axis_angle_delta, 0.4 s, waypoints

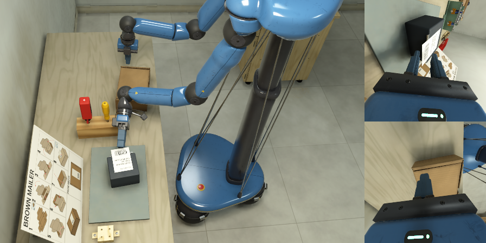R 559 -91 129, 3 1 -100, -99 -13 -3, 0. L 477 392 98, -10 88 -47, -5 47 88, 30. Base. Camera 184 1304 1463, 3 -62 -78, -99 -14 7

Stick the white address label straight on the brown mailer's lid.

right position: 0.0 0.0 0.0
left position: -0.1 1.2 -0.7; rotation: -0.09 -0.27 0.96 0.4; gripper: 0.0
base: 0.0 0.1 0.0
